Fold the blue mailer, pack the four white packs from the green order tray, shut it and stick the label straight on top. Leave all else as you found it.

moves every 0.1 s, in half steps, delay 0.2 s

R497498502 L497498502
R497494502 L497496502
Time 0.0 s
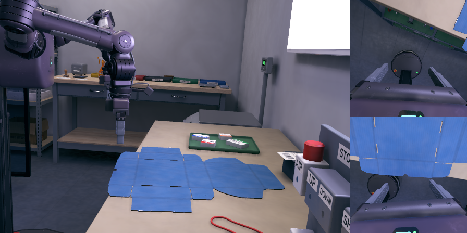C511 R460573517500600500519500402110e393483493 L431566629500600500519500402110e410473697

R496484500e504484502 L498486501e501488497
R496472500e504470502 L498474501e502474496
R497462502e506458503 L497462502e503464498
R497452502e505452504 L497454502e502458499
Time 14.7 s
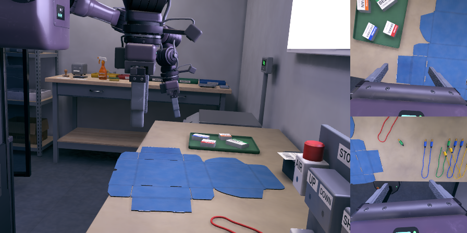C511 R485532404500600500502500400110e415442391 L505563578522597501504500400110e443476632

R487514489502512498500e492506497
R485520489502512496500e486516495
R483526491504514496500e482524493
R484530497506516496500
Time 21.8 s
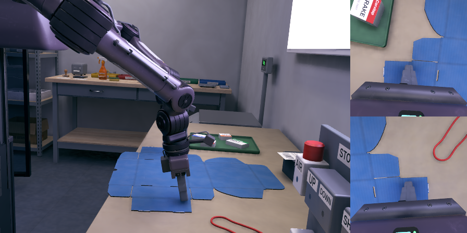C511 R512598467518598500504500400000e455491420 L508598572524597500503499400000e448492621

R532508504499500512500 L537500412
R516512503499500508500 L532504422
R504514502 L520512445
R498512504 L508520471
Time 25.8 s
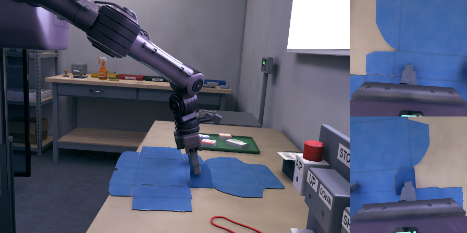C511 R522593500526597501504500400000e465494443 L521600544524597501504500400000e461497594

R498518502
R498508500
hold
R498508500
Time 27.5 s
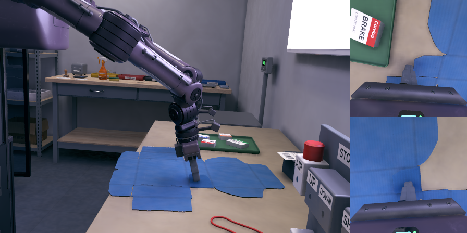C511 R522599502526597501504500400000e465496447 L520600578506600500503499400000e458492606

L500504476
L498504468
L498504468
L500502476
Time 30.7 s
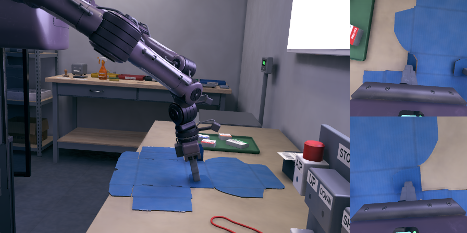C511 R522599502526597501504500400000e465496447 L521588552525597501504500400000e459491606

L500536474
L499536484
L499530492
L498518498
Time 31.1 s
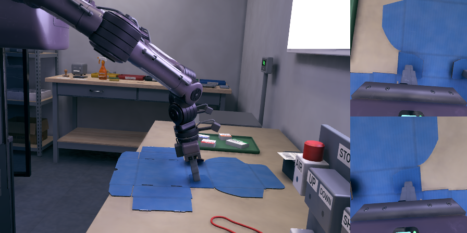C511 R522599502526597501504500400000e465496447 L521596546526597501504500400000e460495598

L498508500
L498508500
hold
hold
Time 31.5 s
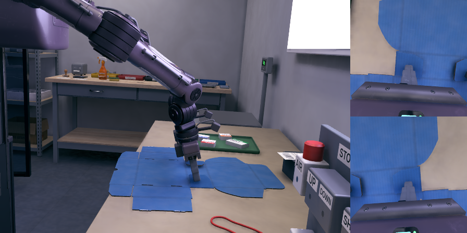C511 R522599502526596501504500400000e465496447 L521599545526597501504500400000e460497596

R498484494 L498482506e503484512
R497458486 L493458516
R490444473 L484446527
R466452465 L466452530500500500540
R432470471 L449470514500500500540
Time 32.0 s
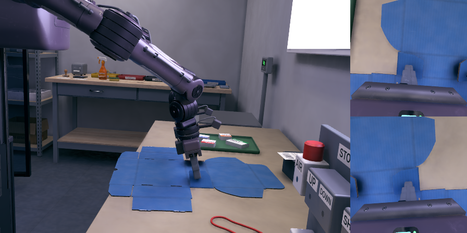C511 R523595501526597501504500400000e466494444 L521595546526597501504500400000e460494599

R403488485500500498500e478498448 L440490492500500500540
R392500494500500494500e475504456 L451506478500500500540
R394506500501500492500e474512466 L468512474500500500540
R394510502501500492500e476514474 L478514470500500500540
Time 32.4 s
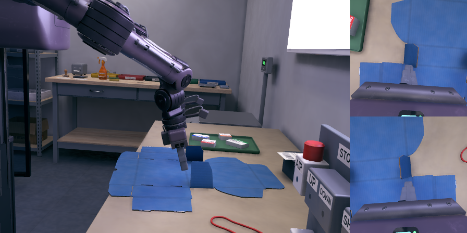C511 R509588495527596501504500400000e462492431 L511588549526597501504500400000e457492608

R393508504499500492500 L480514468500500500540
R393508506499500492500 L480516468500500500540
R391508504501500490500 L480516470500500500540
R391506504501500490500e481520491 L484518477500500500540e506508476
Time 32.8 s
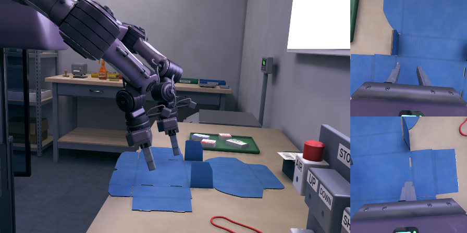C511 R485589495533594501504500400000e456495423 L506591543526597501504500400051e457495605

R395510504501500492500e492516503 L489522483500500500530
R407532507501500492500e505512518 L495524490
R427554507500500494500e514510531 L494524496
R460564503e521508540 L496522500
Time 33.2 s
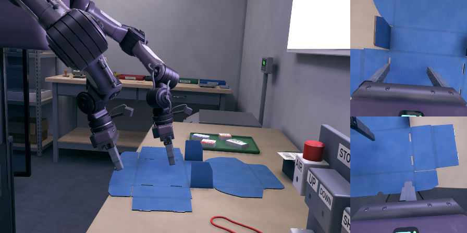C511 R461591496540592501504500400000e451499422 L503596537526597501504500400108e458498601

R488560501500498498500e516508533 L498522500
R500536500e507506517 L500522500
Re502502502 L500530502
hold
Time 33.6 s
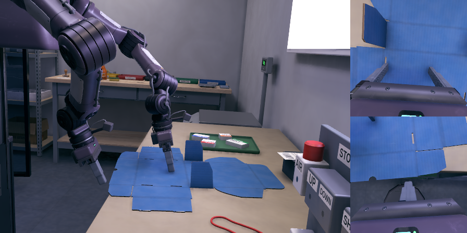C511 R452604497543590501504500400000e455502429 L502600536526597501504500400109e458499599

L500530502
hold
hold
R502500500
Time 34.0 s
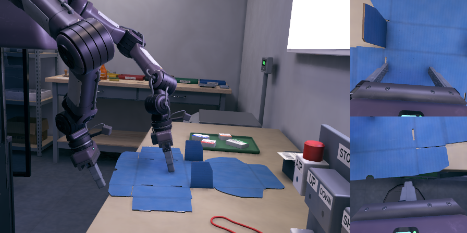C511 R451606497543590502504500400000e455502430 L502600536526597501504500400109e458500598

hold
R504500498
R504502498
hold
R502500500
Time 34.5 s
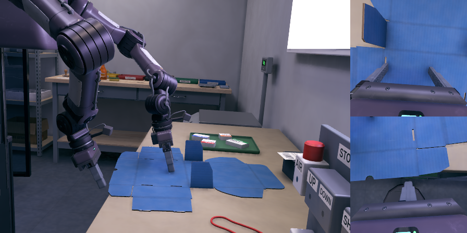C511 R452606497543590502504500400000e455502430 L502600536526597501504500400109e458500598

hold
hold
R514500499
R524500500
R518494499
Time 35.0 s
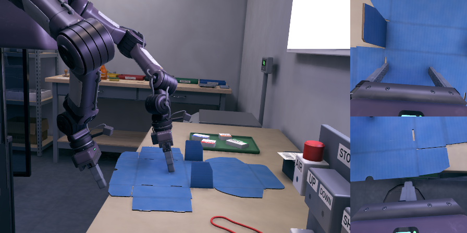C511 R452606497543590502504500400000e455502430 L502600536526597501504500400109e458500598

R508488501
R504484500
R504480498
R510474499e495494486
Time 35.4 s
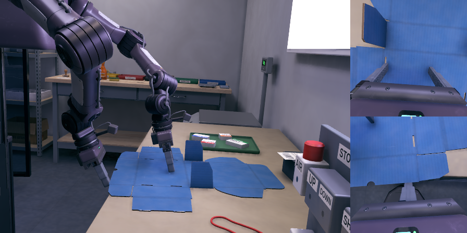C511 R455604497543590502504500400000e454502428 L502600536526597501504500400109e458500598

R516468499e491494483
R524460502e486498477
R532458504e484500477
R546456505e483500481
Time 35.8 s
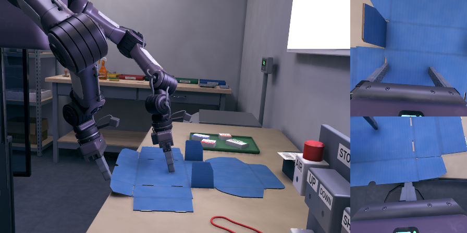C511 R456598497542591501504500400000e452501425 L502600536526597501504500400109e458500598

R558460504e489500487
R564470505e498498496
R564482505e506496502
R556492504e510494507
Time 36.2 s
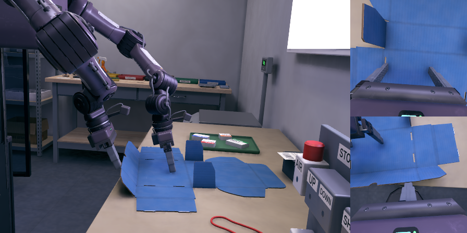C511 R465589497542591502505500400000e449501420 L503600536527596501505500400109e458500598

R546500503e510494507
R544508503e511494509
R546516501e511494511
R546524501e511496511
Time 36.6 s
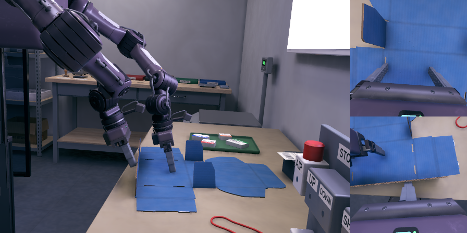C511 R475588498542591502504500400000e450500421 L503600536526596501505500400109e458500598

R540530503e511498513
R530534502e509502515
R522532500e507504513
R514528499e505504510
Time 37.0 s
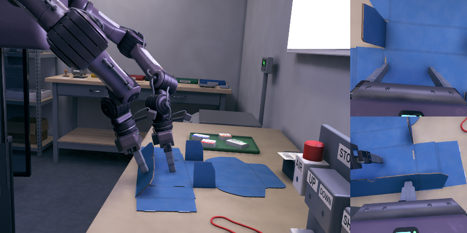C511 R483593498543590502504500400000e452499423 L503600536526596501505500400109e458500598

R512528499
hold
hold
hold
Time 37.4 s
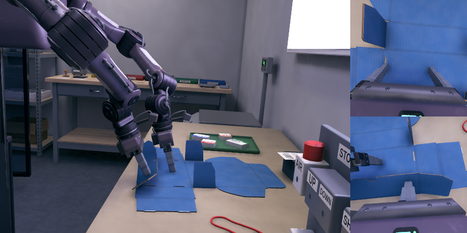C511 R485595498544590502504500400000e453499424 L503600536527596501505500400109e458500598

hold
hold
hold
hold
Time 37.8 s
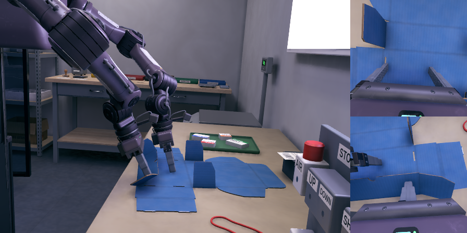C511 R485595498544590502504500400000e453499424 L503600536527596501505500400109e458500598

hold
R496500500
R484482499
R464468497
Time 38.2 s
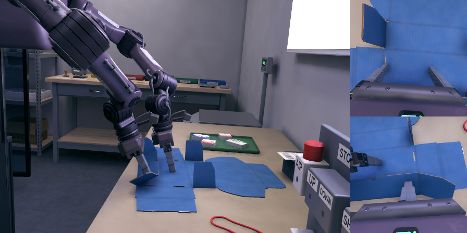C511 R485595498544590502504500400000e453499424 L503600536527596501505500400109e458500598

R448464496500500502500
R436474491500500506500e483504485
R433488483499500508500e483502483
R438502465499500512500e476494468
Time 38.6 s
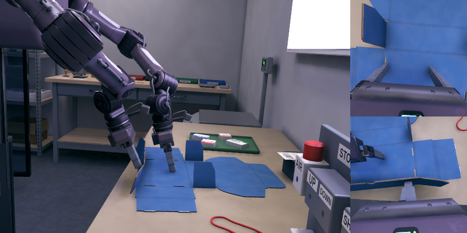C511 R476588497542591502504500400000e450500421 L503600536526596501505500400109e458500598

R448512450499500518500e473484458
R470512444499500520500e477476460
R490510449501500518500e482474467
R509508467
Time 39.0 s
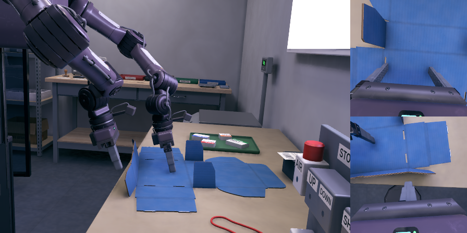C511 R463589489532595501504500400000e445498414 L503600536526596501505500400109e458500598

R521504482500500504500
R539498483
R555492482
R561492493
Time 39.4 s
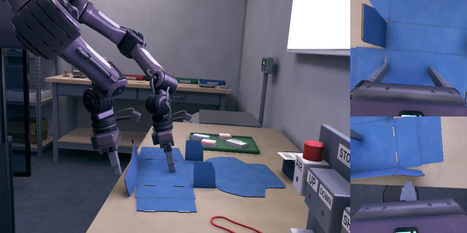C511 R466590482526597501504500400000e443494409 L503600536526596501505500400109e458500598

R558494508
R554492528
R547492548e541508545
R532494559e540512553
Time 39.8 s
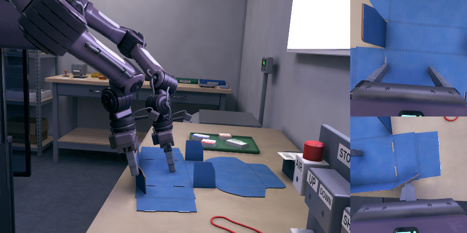C511 R478588481526597501504500400000e445492410 L503600536526596501505500400109e458500598

R515496561e534516553
R493500562
R477502560
R463506545
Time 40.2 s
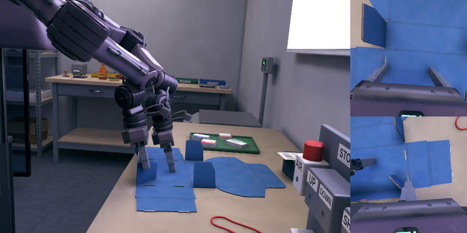C511 R484587493526597501504500400000e453495420 L503600536526596501505500400109e458500598

R458506531
R463504515
R473502506500500500500
R484504501
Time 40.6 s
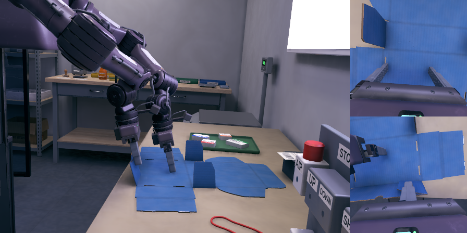C511 R477588502526596501504500400000e455500428 L503600536526596501505500400109e458500598

R496502500
hold
hold
R523498494496486502500
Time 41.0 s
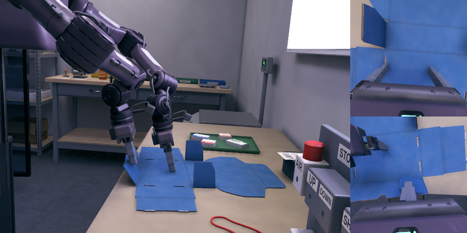C511 R473588502526596501504500400000e455501428 L503600536526596501505500400109e458500598

R545496485492470503500e516472497
R550496470492466505500e513464485
R545496455492464505500
R543496455492464505500
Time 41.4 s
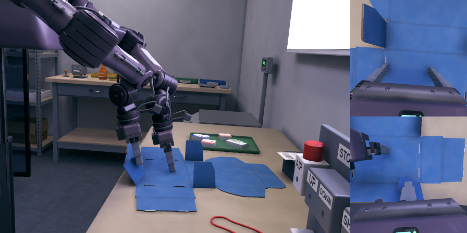C511 R479587500525597501519496402000e456498428 L503600536526596501505500400109e458500598

R547496463492466503500
R562498479492466503500
R567500495494464506500
R545502513494464506500
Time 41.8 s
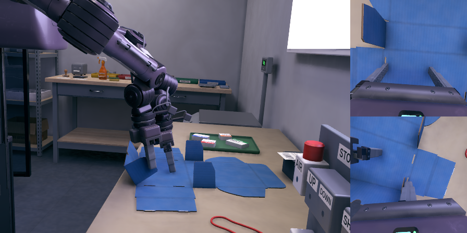C511 R490587491521598501544491411000e457492423 L503600536526596501505500400109e458500598

R516504523494466506500e524490534
R502508526494466506500
R502508526494466506540 L492526503500502500460
R498510524495464508540 L489504507500502500460
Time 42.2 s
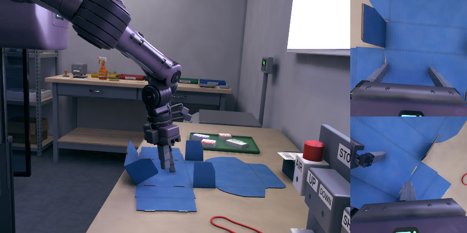C511 R498587494516599501567489427000e462489429 L503600536526596501505500400109e458500598

R496510522498464506540 L485476511500502502460
R491510519498466506540 L481436517
R487510519498466506540 L474406520500500500460e501462542
R487510519498464506540 L456412527500500500460e497462546
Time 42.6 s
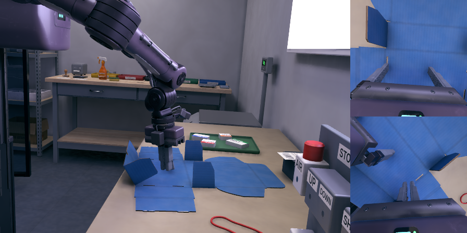C511 R498590499511599502585492449015e465489435 L501596537526597501504500400100e457499600

R489514517496464506528 L439428534500500500460
R491514517498464506500 L425452539500500500460
R493514518498466506500 L417472542500500500460
R493514514498466506500 L409484543502500502460
